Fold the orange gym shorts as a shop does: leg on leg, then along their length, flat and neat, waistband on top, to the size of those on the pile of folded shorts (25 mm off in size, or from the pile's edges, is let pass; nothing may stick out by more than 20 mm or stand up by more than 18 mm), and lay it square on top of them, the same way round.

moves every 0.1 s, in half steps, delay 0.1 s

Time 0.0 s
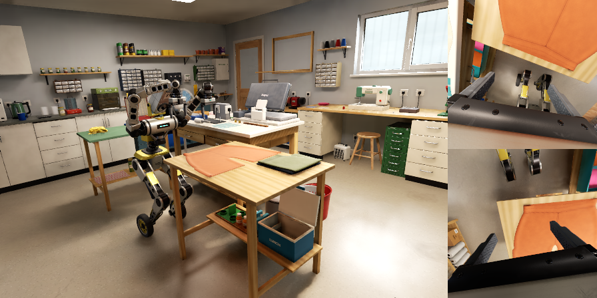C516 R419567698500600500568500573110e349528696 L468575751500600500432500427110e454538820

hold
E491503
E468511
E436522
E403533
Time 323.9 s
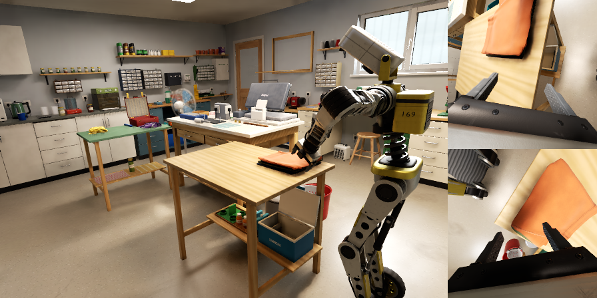C516 R633592611487599505401487498088e693549658 L586606550489573568546564438098e589523454

R535480508503472503504 L483470491492500497503e505450511
R535482508503474503500 L482470490493500498500e505436517
R537482506504474504505 L482472490492502500500e504428530
R538482508504472504500 L480472491490502498500e503418541
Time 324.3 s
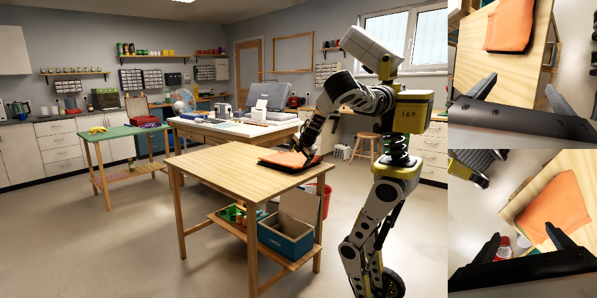C516 R641587613483598504404484477097e703546661 L582599548490577563546559434101e590509459

R538484508504472501500 L480472491492500497500
R534488506503478500500 L480476491493500498500
R530492505501482501503 L483480494494500500500
R523494503501486501500 L489486497494500500500
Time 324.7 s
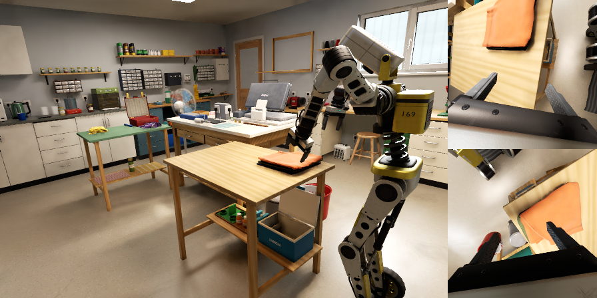C516 R649584614480598503411483458100e712544662 L578594546492581557547554430101e592491471

R516496502501490501500 L492490497
hold
hold
R500500500
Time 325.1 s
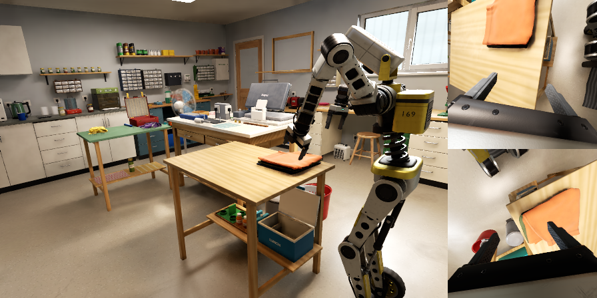C516 R652583615479598503414483453100e715544662 L576592546492582556547553429101e593487476

hold
hold
hold
hold
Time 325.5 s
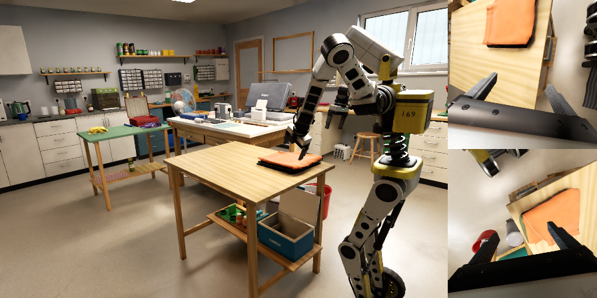C516 R652583615479598502414483453100e715544662 L576592546492582556547553429101e593487476

hold
hold
hold
hold
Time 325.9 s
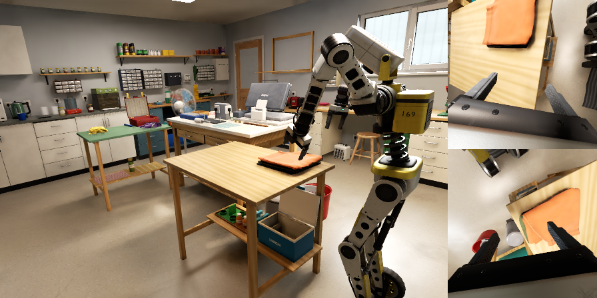C516 R652583615479598502414483453100e715544662 L576592545492582556547553429101e593487476

done
